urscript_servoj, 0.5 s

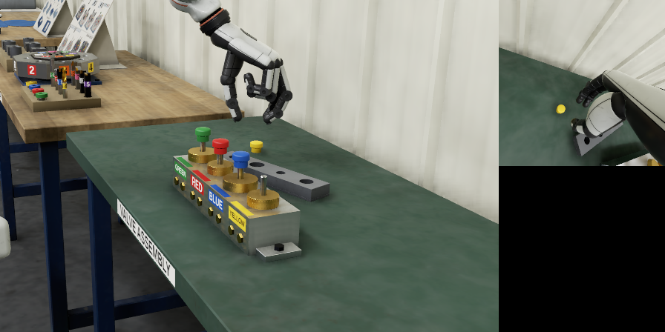R joints 22 14 95 -36 46 27, 654 -279 945, 0 -1 -100, 69 -73 0, 43, tips 22 35 177, 33 98 178, 9 99 178, -14 57 93, -30 56 84. Torso joints 378. Base. Camera -371 -1202 1275, 71 64 -31, 68 -73 3
servoj([0.3822, 0.2424, 1.6564, -0.6253, 0.7969, 0.4704])
rq_move(175)
set_thumb([0.022, 0.035, 0.177])
set_index([0.033, 0.098, 0.178])
set_middle([0.009, 0.099, 0.178])
set_ring([-0.014, 0.057, 0.093])
set_little([-0.030, 0.056, 0.084])
set_torso([0.378])
set_base([0.000, 0.000, 0.0000])

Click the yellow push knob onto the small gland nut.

servoj([0.3318, 0.3319, 1.6483, -0.6857, 0.7220, 0.6217])
set_base([0.000, 0.000, 0.0002])
